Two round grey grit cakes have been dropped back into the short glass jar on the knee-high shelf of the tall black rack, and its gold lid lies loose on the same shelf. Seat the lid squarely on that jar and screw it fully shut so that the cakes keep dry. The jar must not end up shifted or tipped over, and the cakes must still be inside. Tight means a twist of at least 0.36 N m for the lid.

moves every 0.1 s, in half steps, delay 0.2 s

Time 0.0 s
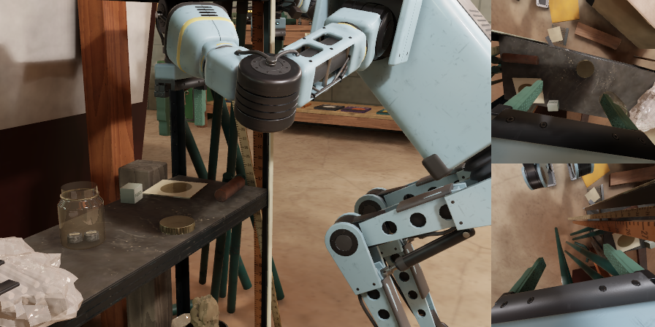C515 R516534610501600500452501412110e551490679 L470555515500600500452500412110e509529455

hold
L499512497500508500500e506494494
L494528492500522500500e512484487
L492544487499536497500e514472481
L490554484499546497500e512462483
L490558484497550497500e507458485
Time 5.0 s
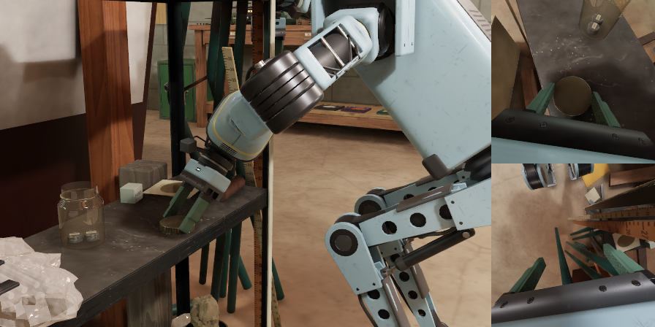C515 R516534610501600500452501412110e551490679 L465601502446578469450500586068e515528451

hold
hold
hold
L501470498
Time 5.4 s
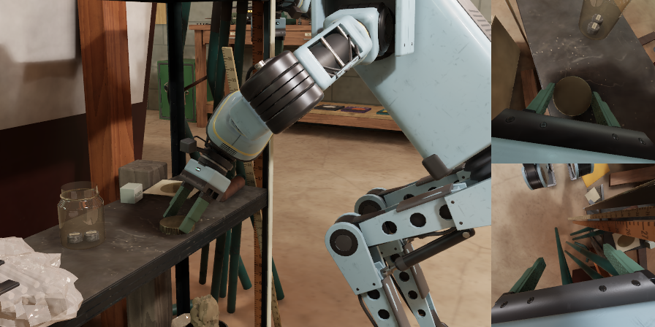C515 R516534610501600500452501412110e551490679 L465601502446578469450500586068e515528451

L501438498
L494416498
L485408493
L465414485500502500500
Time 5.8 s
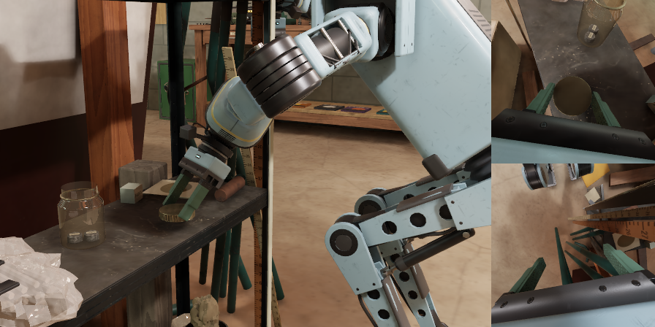C515 R516534610501600500452501412110e551490679 L465592502446578469450500586068e513522450

L444424478500504500500
L427436471500506500500
L418444468500506500500
L425454471500506500500
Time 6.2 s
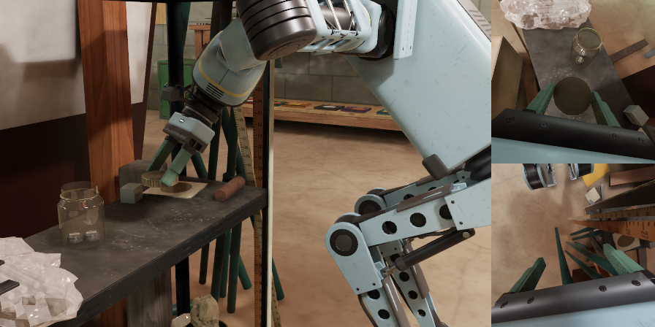C515 R516534610501600500452501412110e551490679 L454572498445578470452500588068e512497450

L442464478
L467478486500502500500
L485490493
hold
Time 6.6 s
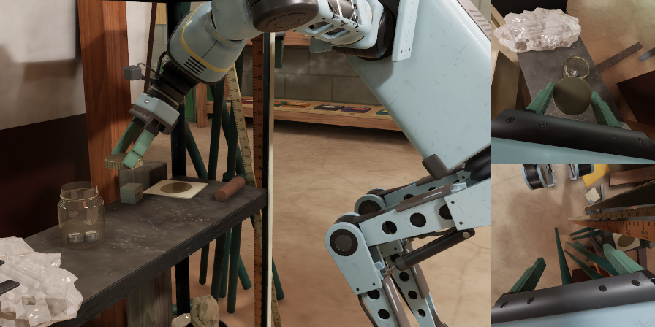C515 R516534610501600500452501412110e551490679 L442564493445578472455500589068e513492450

hold
hold
hold
L478508491504500495500
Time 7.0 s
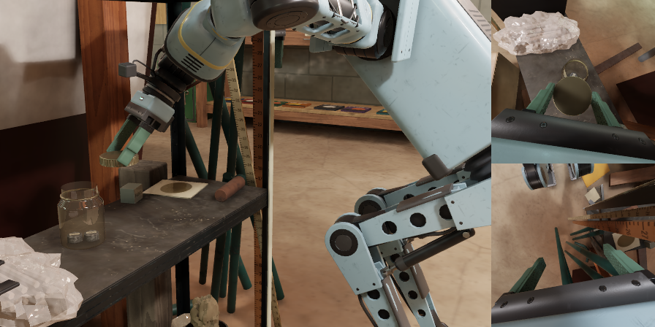C515 R516534610501600500452501412110e551490679 L441564493445578472455500589068e513491450

L454514479506500487500e495542494
L435518474508502481500
L430518470510500480500
L439518473509500484500e483620516
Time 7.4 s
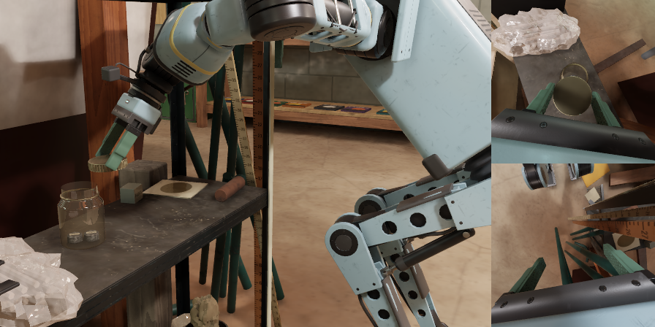C515 R516534610501600500452501412110e551490679 L434565490450583474455500589068e513496450

L452514481506500487500
L474514490
L492520498501500498500
L502518501
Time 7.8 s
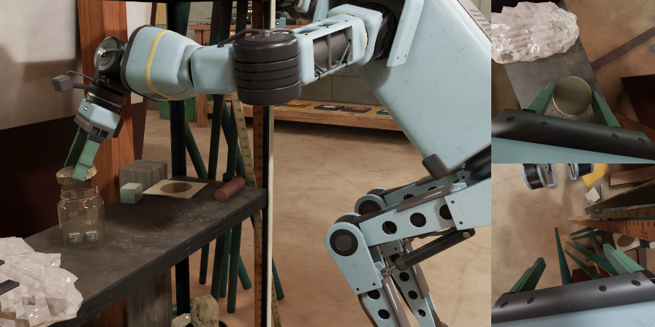C515 R516534610501600500452501412110e551490679 L422569484460590480455500589068e509519453

L504514501
L506508502
L507504504499500502500
L509502505496500505500
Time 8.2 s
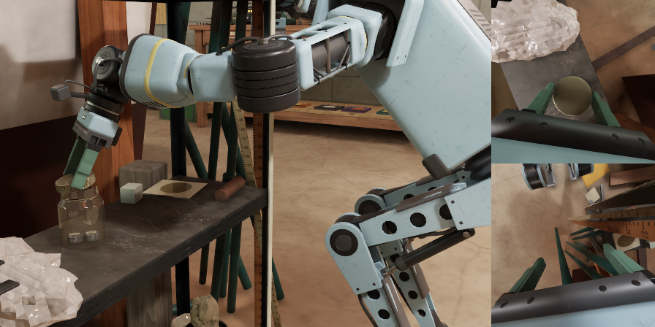C515 R516534610501600500452501412110e551490679 L422573484461590480455500589068e509522454

L508502502495500511500
L508504502493500515500
L506504502492500519500
L504504501490500518500
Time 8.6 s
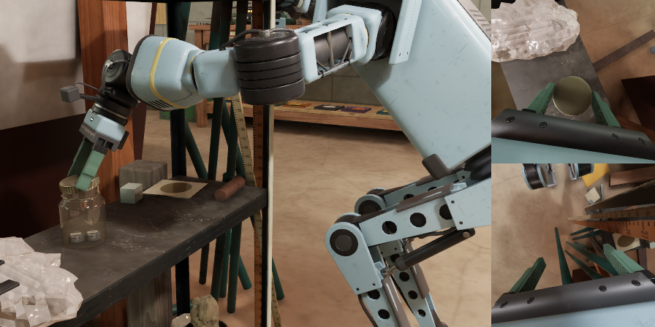C515 R516534610501600500452501412110e551490679 L424573485455586477455500589068e510519452

L502504501491500514500
L501508503495500509500
L499508502
L500506500
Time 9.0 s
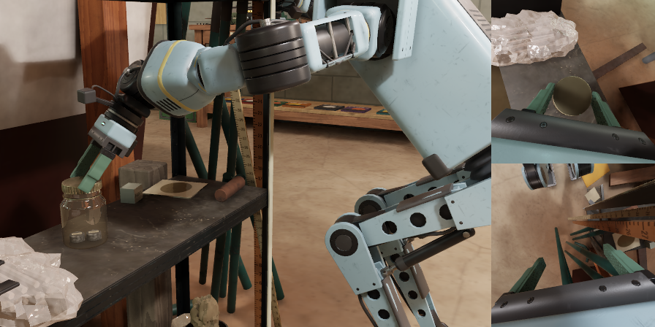C515 R516534610501600500452501412110e551490679 L425575485445578472455500589068e511516451

hold
hold
L500506500500500500534
hold
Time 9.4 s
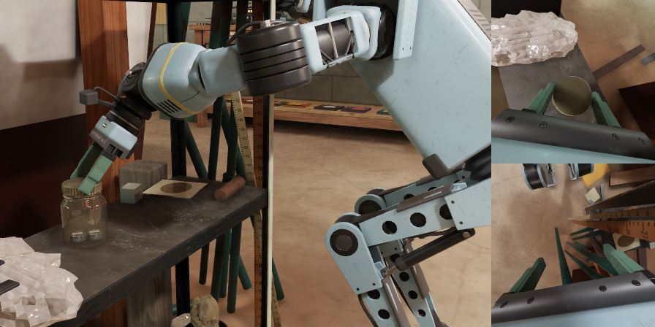C515 R517534610501600500452501412110e551490679 L425575486444578472455500589068e511516451

hold
hold
hold
hold
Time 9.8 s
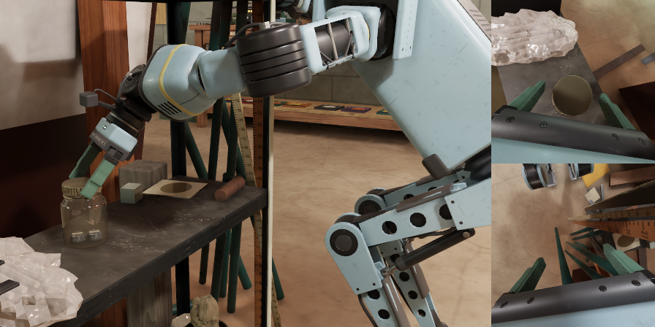C515 R516534610501600500452501412110e551490679 L425576486444578472455500589102e511516451

hold
hold
L497506497495500509500
L495516496490500518500
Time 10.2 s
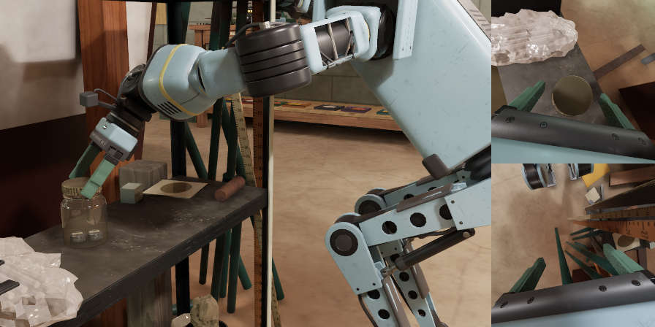C515 R516534610501600500452501412110e551490679 L425576486444578472455500589102e511516451

L493524496488500526500
L490524497486500531500
L492526498483500535500
L490526497483500535500
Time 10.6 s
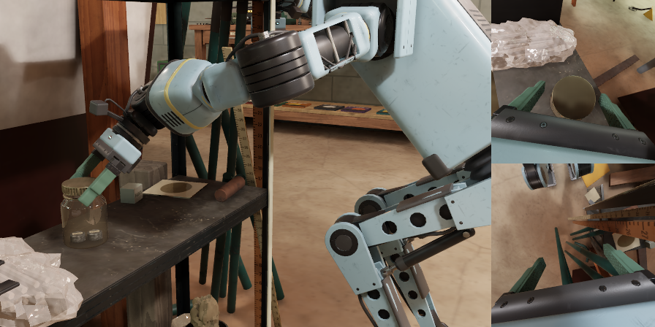C515 R516534610501600500452501412110e551490679 L423580485432564466455500589102e512522451

L493526496483500535500
L493524496483500535500
L492522498483500535500
L494522498484500533500
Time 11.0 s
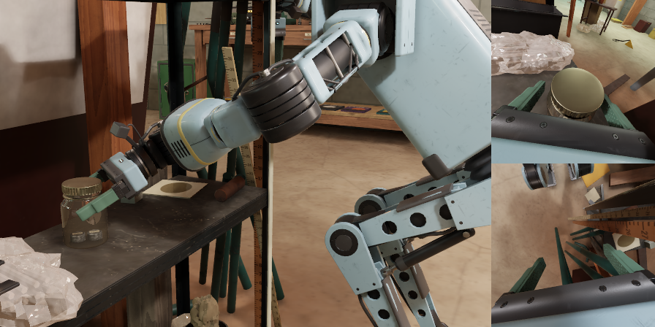C515 R516534610501600500452501412110e551490679 L422585484420543459455500589102e515532453

L496518499488500526500
L497512501492502520500
L497506501495502511500
L500502500497500503500
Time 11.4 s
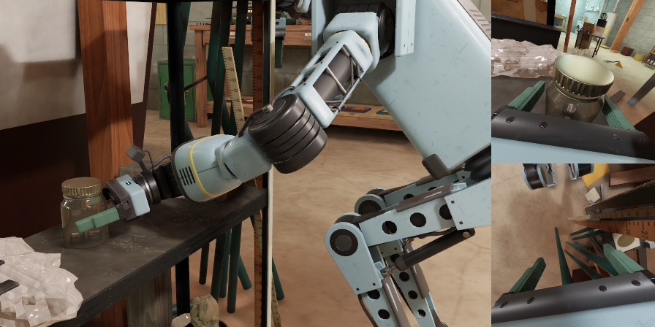C515 R516534610501600500452501412110e551490679 L421590483413521456455500589102e517545457

hold
hold
L500500500500500500460
L500500500500500500460
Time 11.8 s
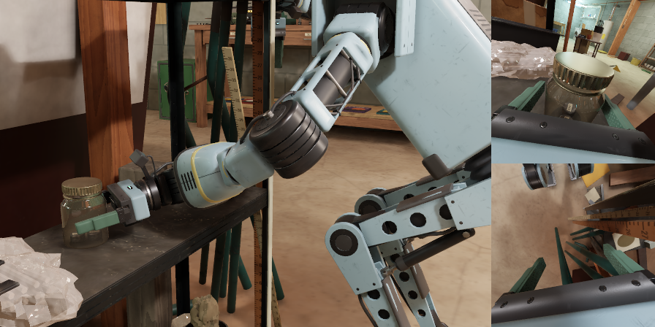C515 R516534610501600500452501412110e551490679 L421590483412517456455500589102e518547459

L500502500500500500460
L500502500500500500460
L500502500500500500490
L500502500500500500490
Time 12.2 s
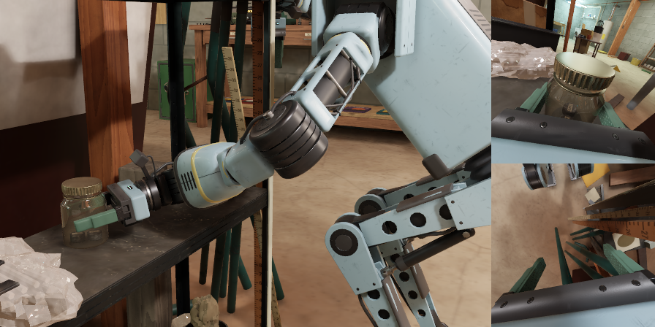C515 R517534610501600500452501412110e551490679 L421590483412517456455500589080e518548459

L500502500500500500490
hold
hold
hold
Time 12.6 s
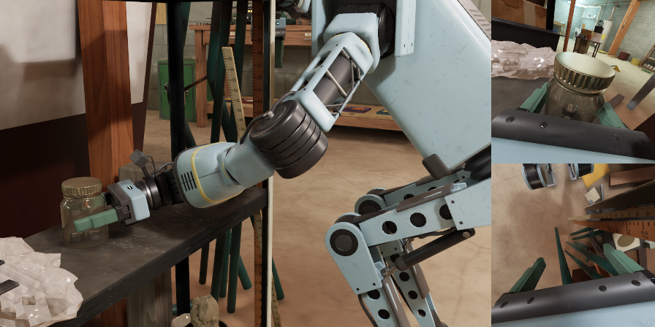C515 R517534610501600500452501412110e551490679 L421590483412517456455500589080e518548459

hold
L506484502
L513468504
L515454507
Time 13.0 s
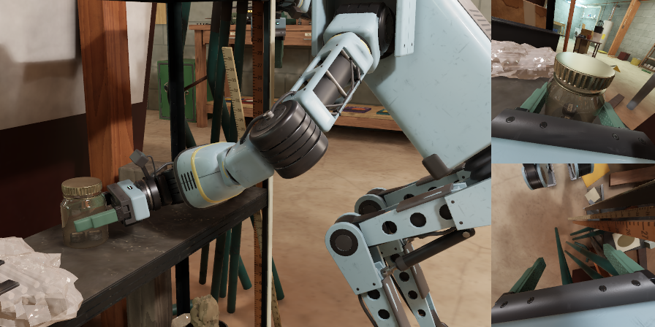C515 R516534610501600500452501412110e551490679 L421590483412517456455500589080e518548459

L515458507
L507474504
hold
hold
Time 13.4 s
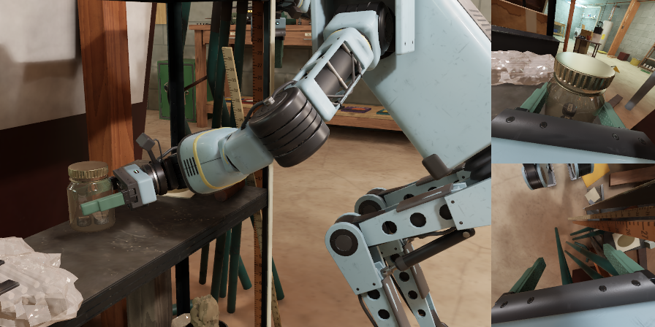C515 R516534610501600500452501412110e551490679 L424582485412517456455500589080e518542455

L500498500
R500500500500500500489 L506498502
L530496511500504500500
L556492522500510500500
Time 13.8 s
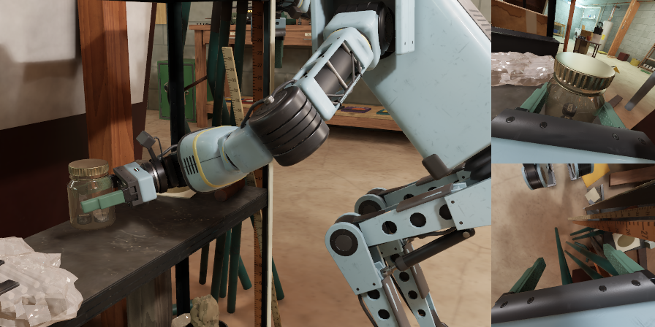C515 R516534610501600500452501412108e551490679 L424582485412517456455500589080e518542455

L580490531500514500500
L595490538500516500500
L602494542500520500500
L602496542500524500500
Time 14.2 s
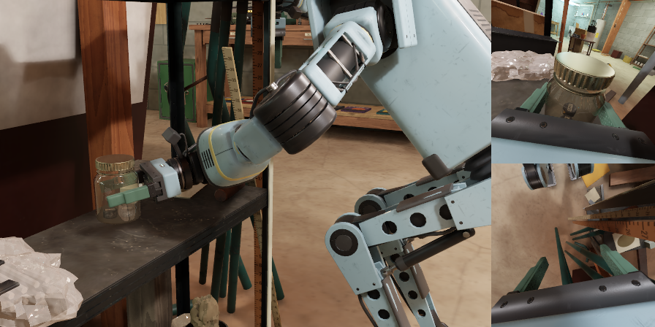C515 R516534610501600500452501412099e551490679 L438580491409518463463500593080e520536451

L603500545500526500500
L603502547499528502500
L600504550499530502500
L599506554502532501500
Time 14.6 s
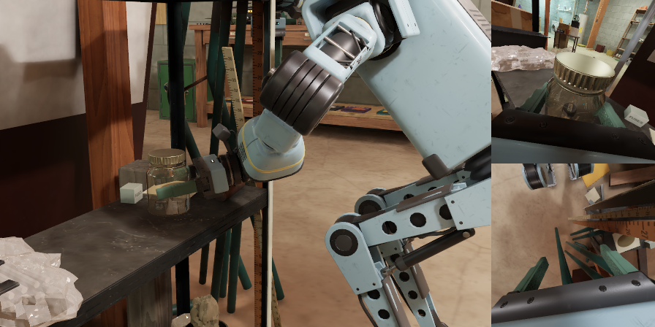C515 R516534610501600500452501412099e551490679 L463580502403517484483500599080e522528447

L599510558502534501500
R504502501 L599512560500536500500
R519518506 L599512566500538500500
R539538510499500502500 L596512570500540500500e532528499
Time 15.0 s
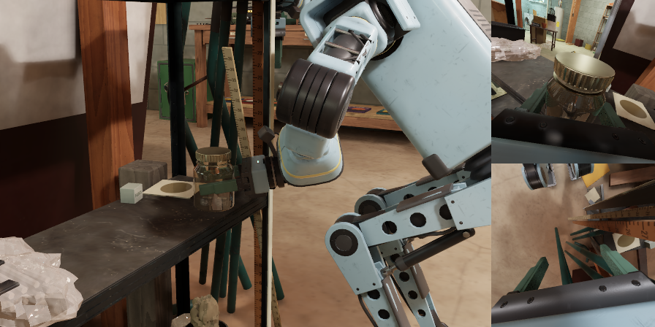C515 R516534610501600500452501412099e551490679 L481582512402517505505500600080e526530446

R555556506 L592514575500540500500e533532502
R565568499500498500500 L588516580500540500500e537536503
R569572488500484500500 L585516583500540500500e539540508
R566574476500470500500 L582516586500538500500e536544511
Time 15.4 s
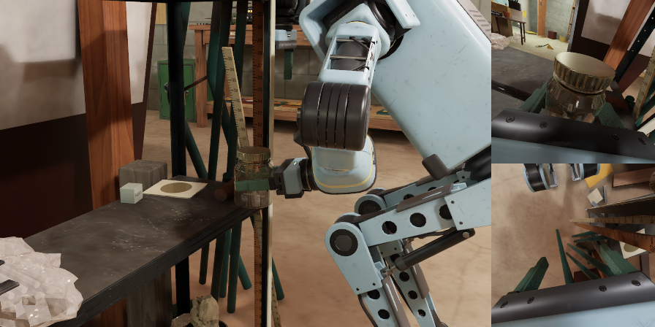C515 R526544611500600500452500412099e553495683 L502585528407518533533500594080e534536445

R561572466501464498500 L578514593500538500500
R554568462501464498500 L574514598502538501500
R542556467500464500500 L569512601502536501500
R530542478500458500500 L564510606500534500500
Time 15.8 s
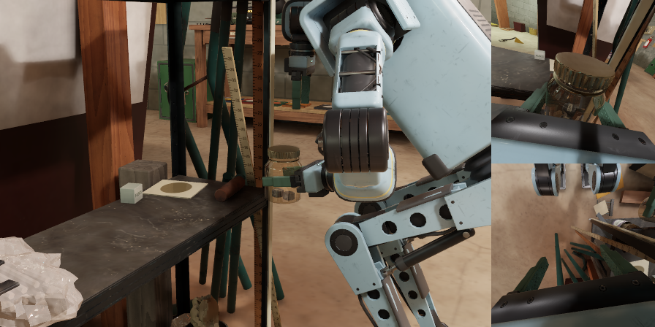C515 R540559606500600500473500404099e552503683 L519588547420518557558500582080e542546448

R516522488500434500500e493506489 L557510608500532500500e520564544
R506506495500408500500e497494497 L550508608500530500500e515566553
R500500500500396500500 L545506610500528500500e517566560
R499500502500394500500 L540504613500526500500e518566569
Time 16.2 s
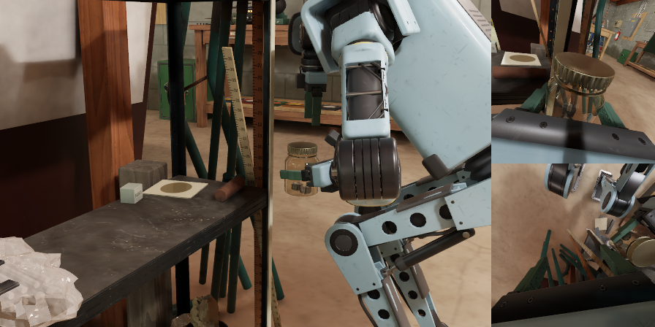C515 R545567602500600500516500401099e549509679 L532591569435517574575500566080e549559455

R500500500502394501500 L533502615500522500500e516566578
R500500500502400501500 L530500612500520500500e510562583
R500500500500436500500 L524498598500518500500
L518498577500514500500
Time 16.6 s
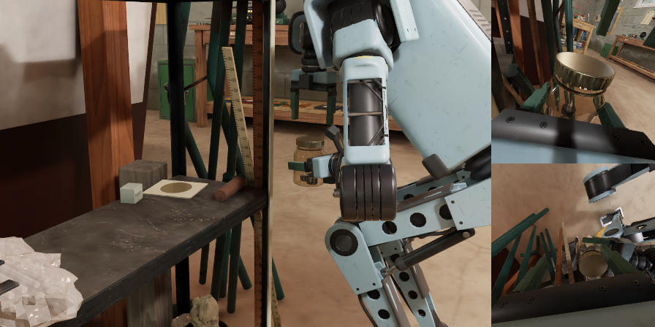C515 R545567602500600500581500442099e549507679 L539592593448517584585500553080e553573470

L512498548500508500500
L508498521
L502500507
hold
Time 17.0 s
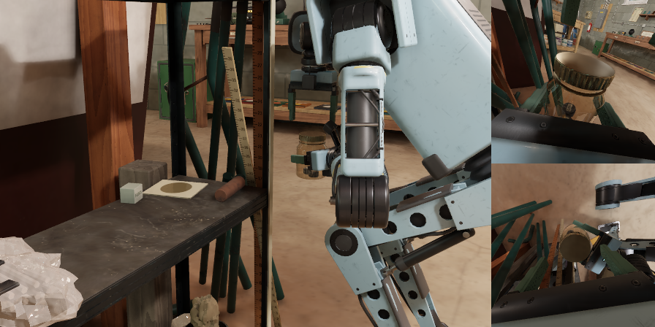C515 R545567602500600500591500458099e549507679 L543592607455518588589500546080e554581483

hold
hold
R503520499
R504540499
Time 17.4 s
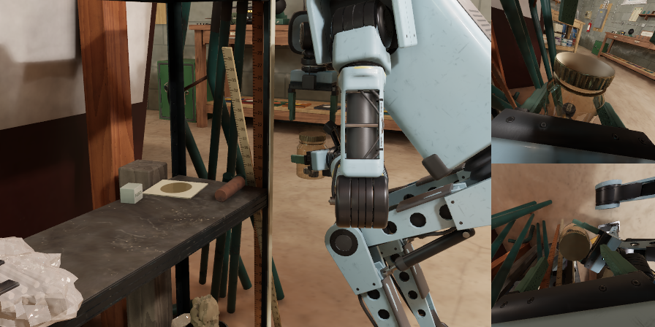C515 R545567602500600500591500457099e549507679 L542592607455518588589500546080e554582483

R504546499
R504542501
R504526501
hold
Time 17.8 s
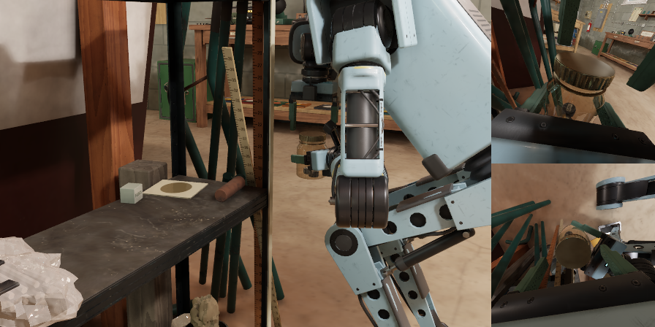C515 R546575602500600500591500458099e549511679 L542592607455518588589500546080e554582483

hold
hold
R499508497
R497518497
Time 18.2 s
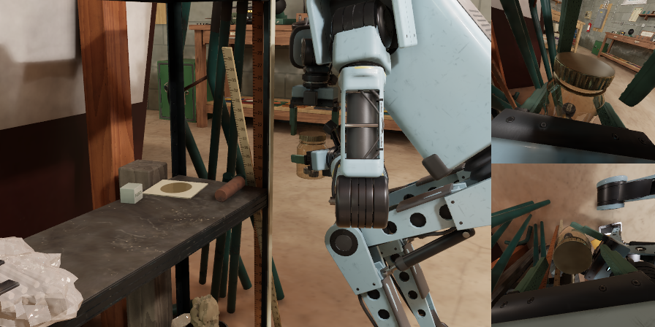C515 R547577602500600500590500457099e550514679 L542592607455518588589500546080e554582483

R499514497
hold
hold
hold
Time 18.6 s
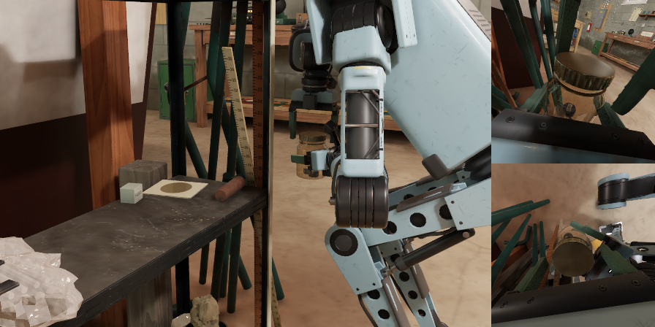C515 R546579601500600500590500457099e549515679 L542592607455518588589500546080e554582483

R500500500500500500460
R500500500500500500460
R500500500500500500460
R500500500500500500460
